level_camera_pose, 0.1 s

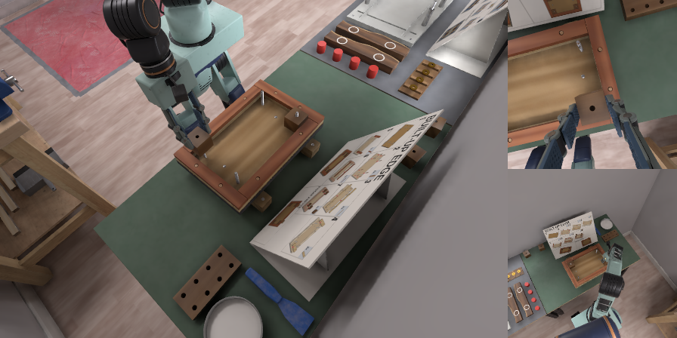R -170 538 405, 15 98 -13, -65 0 -76, 47. Base. Camera 706, -4 87 49, 100 5 0
R458635351515598487435500424047 B500500500

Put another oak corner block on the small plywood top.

R458635351515598487435500424037
